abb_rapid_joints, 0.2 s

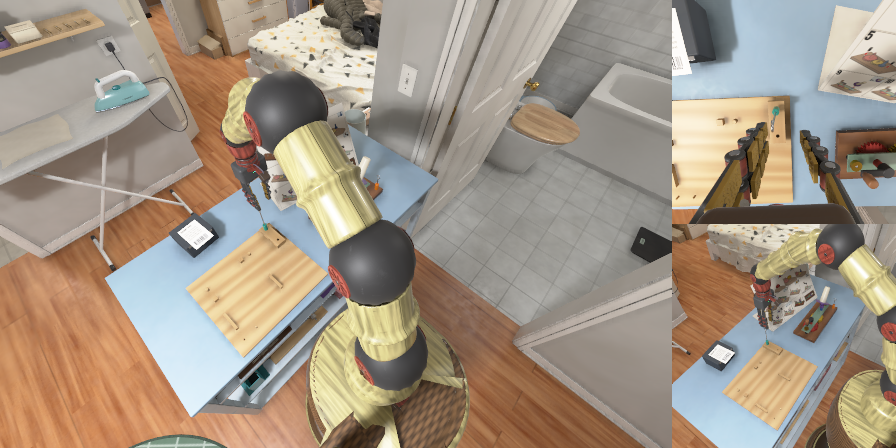R joints 9 23 29 79 0 49 -13, 655 -97 205, -1 -1 -100, 8 -100 1, 42. Torso joints 347. Base. Camera 32 142 966, 41 -39 -83, -68 -73 0
MoveAbsJ [8.8,23.2,28.9,79.2,-0.5,49.0,-12.8], vmax, fine, tool0;
g_MoveTo 42.0;
Set_torso [346.7];
Set_base [0.0,0.0,0.0];

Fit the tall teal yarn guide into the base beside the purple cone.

MoveAbsJ [7.3,23.6,28.9,78.8,0.1,48.9,-11.7], vmax, fine, tool0;
Set_base [0.0,0.1,0.0];
